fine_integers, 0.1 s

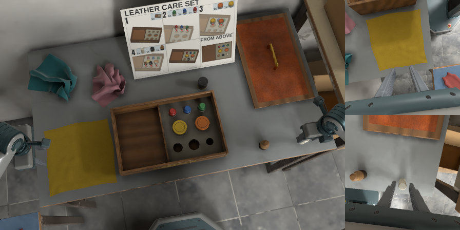R 463 -503 51, 0 0 -100, 0 -100 0, 43. L 540 444 129, 0 0 -100, -100 0 0, 45. Base. Camera 265 48 1264, 29 -6 -95, -17 -99 1
46309,-50269,5062,31372,-38,-48,4288,53959,44439,12926,22180,-22235,26,4458,0,0,0

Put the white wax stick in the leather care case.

46312,-50263,3454,31388,-36,21,4288,53951,44441,12929,22181,-22236,28,4458,1,-1,0
